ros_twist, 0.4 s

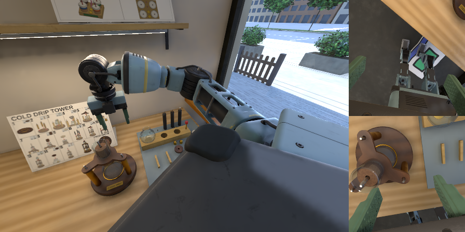R 506 -202 311, 1 0 -100, -42 -91 0, 73. L 329 159 468, 0 0 -100, 0 -100 0, 110. Base. Head -50 38. Camera 96 -66 635, 51 -60 -62, -77 -64 0

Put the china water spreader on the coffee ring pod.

right_twist: {linear: {x: -0.095, y: -0.222, z: -0.037}, angular: {x: -0.01, y: -0.01, z: -0.68}}
right_gripper: {position: 0.073}
left_twist: {linear: {x: 0.000, y: 0.000, z: 0.000}, angular: {x: 0.00, y: 0.00, z: 0.00}}
left_gripper: {position: 0.110}
cmd_vel: {linear: {x: 0.000, y: 0.000}, angular: {z: 0.000}}
head: {pan: 0.00, tilt: 0.00}
